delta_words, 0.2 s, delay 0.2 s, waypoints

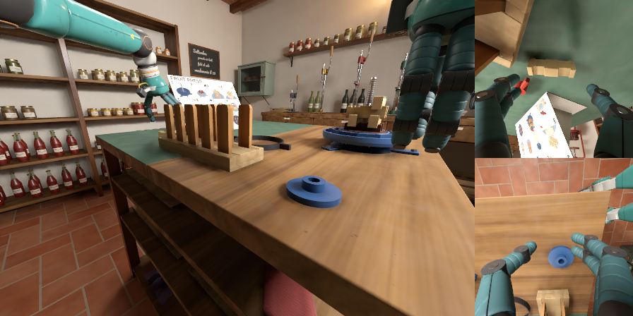R 200 28 194, 1 100 -1, -68 0 -73, 54, tips 0 -36 145, 12 35 146, -12 35 147. L -265 51 663, 9 93 35, -97 1 25, 105, tips 0 61 146, 12 -61 147, -12 -61 147. Base. Head 24 17. Camera 136, 0 30 96, 100 0 0

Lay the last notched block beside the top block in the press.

R left 73 down 34 away 50 ccw 1 open 1t500500500i500500500m500500500 L right 6 down 13 away 5 tipaway 1 tipleft 1 open 1t500500500i500499500m500499500 B500500500 E499500
